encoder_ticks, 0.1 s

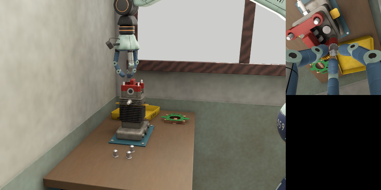R joints 18 48 59 2 67 50, 606 -202 243, -1 0 -100, 37 -93 0, 19, tips 0 -18 147, 16 9 147, -15 9 146. Torso joints 299. Base. Camera 520 792 411, 2 -97 -25, -100 -3 1
2255,2595,2725,2067,2812,2614,19,0,-18,147,16,9,147,-15,9,146,299,0,0,2048

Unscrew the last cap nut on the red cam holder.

2254,2594,2726,2065,2810,2935,19,0,-18,147,16,9,147,-15,8,147,299,0,0,2048
